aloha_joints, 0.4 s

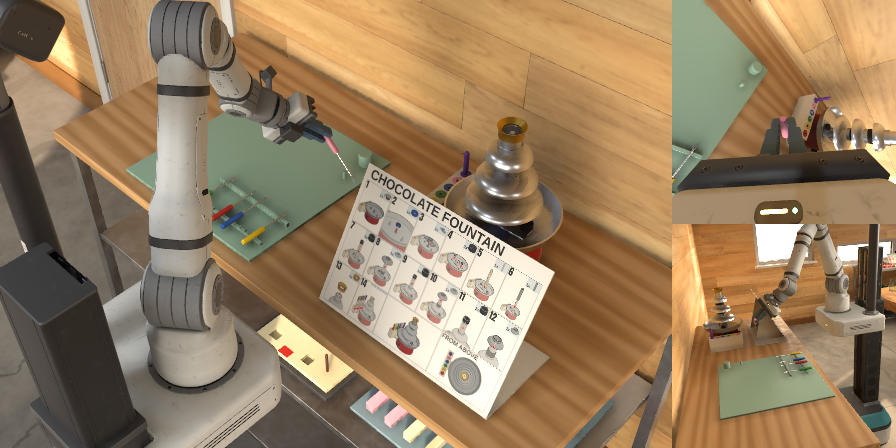R joints -37 25 120 96 -39 61, 573 208 217, 69 -26 -67, 45 -57 69, 11. Torso joints 532. Base. Camera -453 -906 1384, 50 53 -68, 71 -71 -3
[-0.639, 0.437, 2.093, 1.667, -0.677, 1.073, 0.10, 0.532, 0.000, 0.000, 0.000]

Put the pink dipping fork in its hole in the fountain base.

[-0.453, 0.553, 1.914, 1.690, -0.738, 1.761, 0.00, 0.532, 0.000, 0.000, 0.000]
